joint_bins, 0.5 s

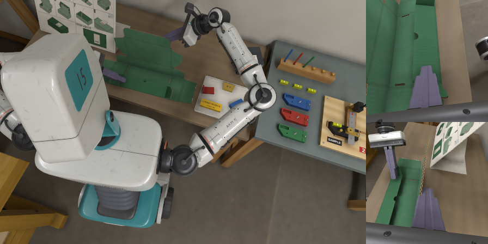R joints 109 46 -94 83 -41 66 -49, 533 -87 211, 9 76 -64, 99 -12 -1, 0. L joints 110 61 -117 122 -67 38 -49, 417 95 31, 16 -66 -74, -97 2 -22, 0. Torso joints 216. Base. Camera -96 -227 929, 37 1 -93, 15 -99 5

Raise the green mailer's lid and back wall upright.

105 101 129 56 121 130 109 80 128 128 128 128 128 128 128 0 128 128 128 128
